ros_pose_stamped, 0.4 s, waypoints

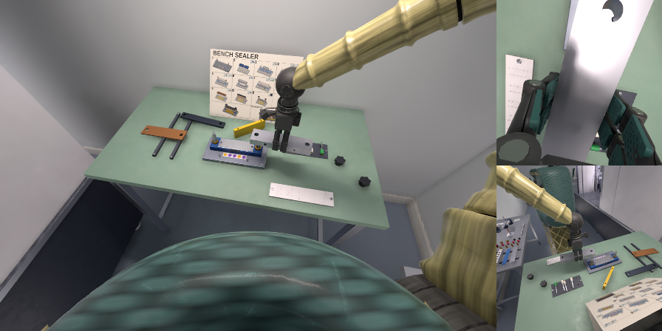R 634 -156 141, -1 -1 -100, 95 -32 0, 58. Base. Head -3 54. Camera 124 -5 694, 59 -3 -81, -5 -100 0
pose: {position: {x: 0.6343, y: -0.1559, z: 0.1408}, orientation: {x: 0.813, y: 0.582, z: -0.005, w: 0.002}}
gripper: {position: 0.0578}
base: {forward: 0.0000, left: 0.0000, turn_left: 0.000}
head: {pan: -0.055, tilt: 0.940}

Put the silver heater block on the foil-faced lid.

pose: {position: {x: 0.6988, y: -0.0143, z: 0.1534}, orientation: {x: 0.793, y: 0.610, z: -0.003, w: -0.002}}
gripper: {position: 0.0486}
base: {forward: 0.0000, left: 0.0001, turn_left: 0.000}
